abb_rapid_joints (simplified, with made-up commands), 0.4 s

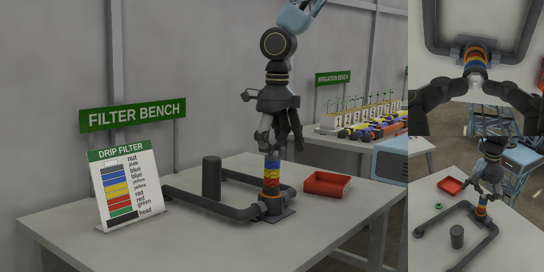R joints -48 15 -19 134 9 32 104, 439 230 178, 0 0 -100, 15 -99 0, 18, tips 0 -22 158, 30 104 172, 0 19 160, -30 100 175. Torso joints 510. Camera -201 1107 448, 70 -68 -21, -69 -72 1
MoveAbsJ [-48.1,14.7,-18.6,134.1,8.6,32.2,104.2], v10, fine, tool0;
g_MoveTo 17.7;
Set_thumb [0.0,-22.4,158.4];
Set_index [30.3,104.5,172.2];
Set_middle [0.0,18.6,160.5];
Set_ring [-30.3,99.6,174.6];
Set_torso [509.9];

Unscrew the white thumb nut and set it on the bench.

MoveAbsJ [-39.6,14.4,-9.3,133.8,4.2,31.9,65.4], v100, fine, tool0;
g_MoveTo 2.8;
Set_thumb [0.0,-2.8,146.8];
Set_index [30.3,101.8,173.6];
Set_middle [0.0,-10.5,140.3];
Set_ring [-30.3,97.8,175.2];
